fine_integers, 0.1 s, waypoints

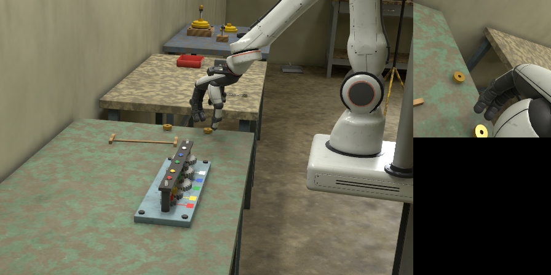R 531 -108 57, 4 -3 -100, 75 -66 5, 58, tips 21 27 177, 34 106 178, 9 106 178, -14 57 94, -30 55 85. Base. Camera 144 1722 628, 19 -93 -32, -97 -22 5
53092,-10827,5680,28212,12687,403,5807,2141,2662,17694,3402,10597,17827,861,10601,17815,-1410,5678,9370,-3025,5522,8474,0,0,0

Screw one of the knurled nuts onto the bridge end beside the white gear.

53348,-13916,4213,29061,12118,124,5847,2147,2599,17694,3400,10601,17824,955,10635,17809,-1420,5681,9354,-2982,5514,8483,-19,-26,-1
